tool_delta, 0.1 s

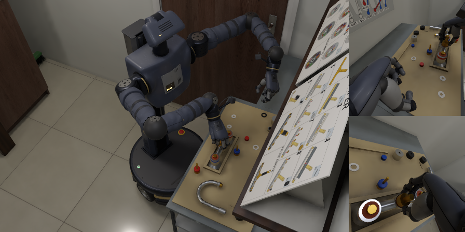R 120 1468 1021, 0 100 0, 35 0 -94, 20, tips 7 29 123, 25 65 125, 5 64 124, -10 42 56, -22 42 51. L 317 1416 1244, -48 87 -13, -26 0 96, 25, tips 16 -19 106, 16 -75 108, 6 -43 74, -10 -40 66, -21 -39 59. Base. Camera 1556, -5 77 63, 100 7 0

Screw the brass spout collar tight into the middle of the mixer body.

R499500499500500499485t515523492i496487496m500489496r500500500l500500500 L500500500500500500501t500500500i500500500m500500499r500500499l500500500 B500500500
